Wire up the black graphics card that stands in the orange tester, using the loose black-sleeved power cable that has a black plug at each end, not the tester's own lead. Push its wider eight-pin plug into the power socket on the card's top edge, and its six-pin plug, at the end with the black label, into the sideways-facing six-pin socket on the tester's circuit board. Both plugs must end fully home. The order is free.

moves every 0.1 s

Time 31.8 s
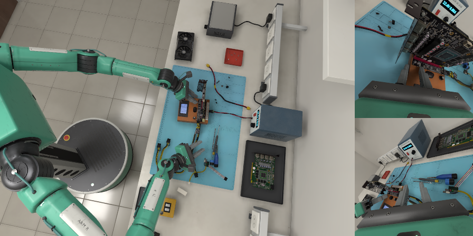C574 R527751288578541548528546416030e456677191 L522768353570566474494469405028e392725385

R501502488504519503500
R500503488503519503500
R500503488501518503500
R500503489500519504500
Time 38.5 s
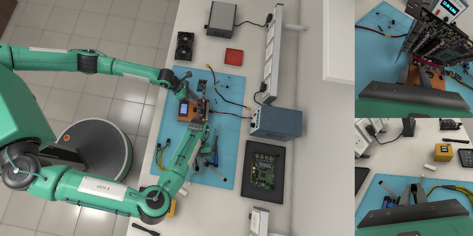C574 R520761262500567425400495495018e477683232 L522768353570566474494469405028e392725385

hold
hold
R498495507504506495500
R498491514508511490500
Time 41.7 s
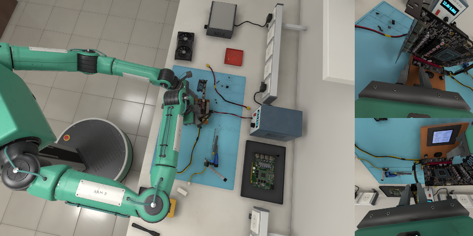C574 R522736315547587486509511599018e477680233 L522768353570566474494469405028e392725385

R499496506503504496500
R499497504
R499498502500501498500
hold
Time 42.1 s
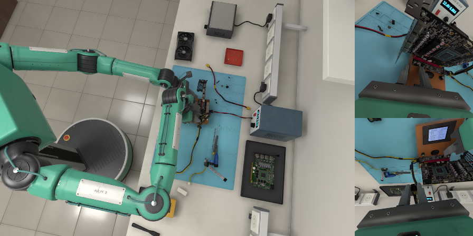C574 R522735317550586486512509599018e478681234 L522768353570566474494469405028e392725385

hold
hold
R501497508501500500500
R502495516
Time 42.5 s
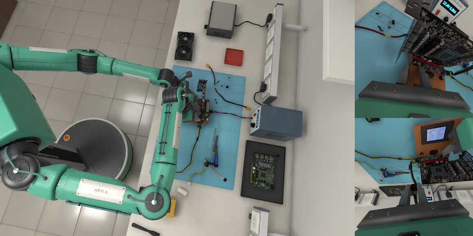C574 R523735319549586487512508599018e478681235 L522768353570566474494469405028e392725385

R503495520501499500500e504498519
R505497519e504496520
R505499514e503498516
R503500509e502501512
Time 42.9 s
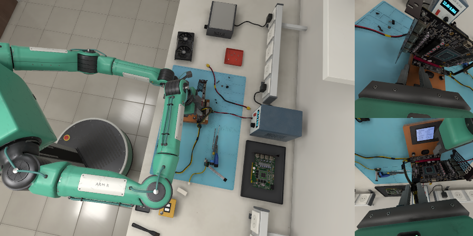C574 R525735325549586488512507599018e479680242 L522768353570566474494469405028e392725385

R501500505e501502508
R500499503e500503504
Re500502502
hold
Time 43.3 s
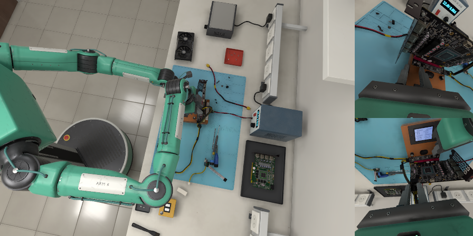C574 R525735326549586488512507599018e479680243 L522768353570566474494469405028e392725384

hold
hold
hold
R498501501
R498503501
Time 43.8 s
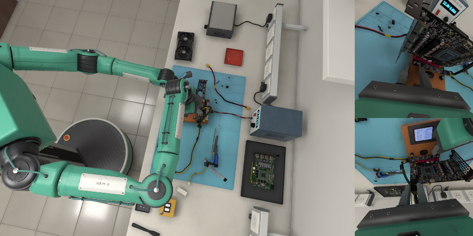C574 R525736327549586488512507599018e479680243 L522768353570566474494469405028e392725385

R499503502
R500501501
R501500501
R502500501
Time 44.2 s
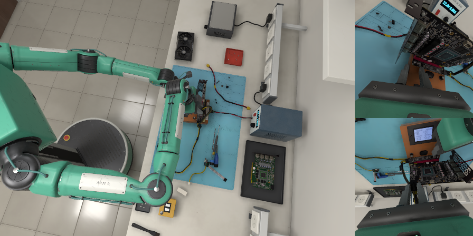C574 R526737327549586488512507599018e479681244 L522768353570566474494469405028e392725385

R502500502
R501500502
R501500502
R501500502
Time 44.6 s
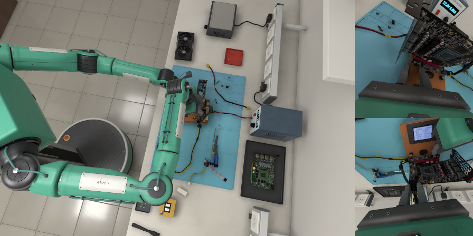C574 R526737327549586487512508599018e480681244 L522768353570566474494469405028e392725385

R500501502502500496500
R499501502503500492500
R497502501504499491500
R496502501504499492500
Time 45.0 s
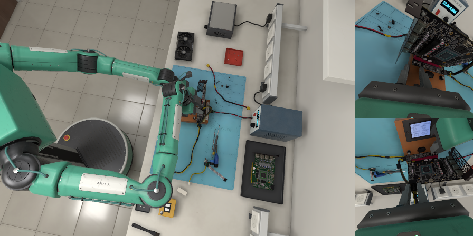C574 R526737327557582490513503599018e479682243 L522768353570566474494469405028e392725385

R496502500503499495500
R496502500
hold
hold
hold
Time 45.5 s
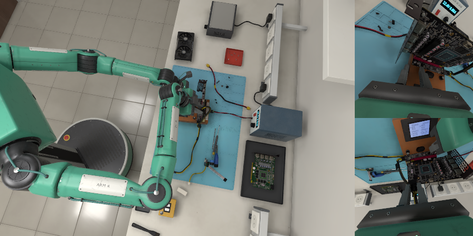C574 R526737327561579493512500599018e479683241 L522768353570566474494469405028e392725385

R499498499498500503500
R500495499497500506500
R500494499496500508500
R499496499496500509500
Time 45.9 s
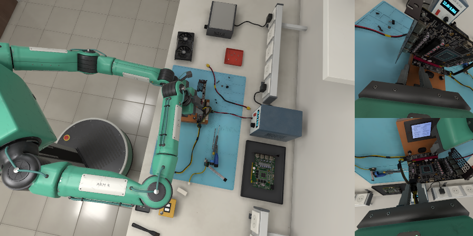C574 R526736327555583490512504599018e479682242 L522768353570566474494469405028e392725385

R498499499497500507500
R498501500
R499502501
R500502501
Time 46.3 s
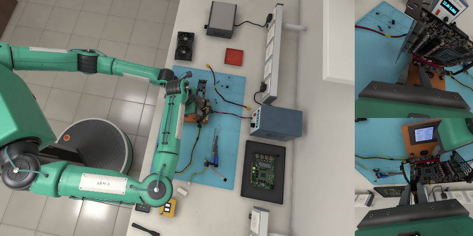C574 R525737326549586488512508599018e479682244 L522768353570566474494469405028e392725385

R501501501e501497505
R502500501e501497505
R503501502
R502501502
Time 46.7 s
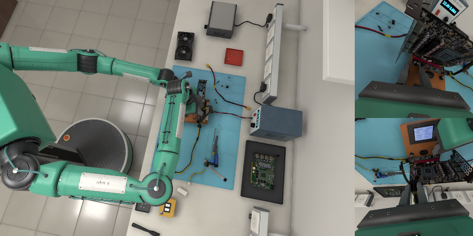C574 R526737327549586487512508599018e480681244 L522768353570566474494469405028e392725385

R502501502
R502501502501500499500
R501501502502500496500
R500502501503499492500
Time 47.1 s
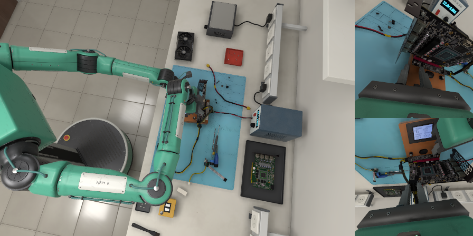C574 R527737327551585488512507599018e480681244 L522768353570566474494469405028e392725384

R499502501504499491500
R497503500504500492500
R497503500502500495500 L498505500
R497503500
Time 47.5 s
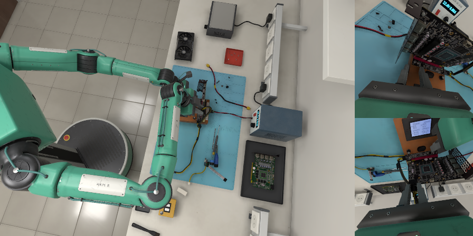C574 R526737327560579491512501599018e479682241 L522768353570566474494469405028e392725384

hold
hold
hold
R499503500500498499500
R499503500500496498500
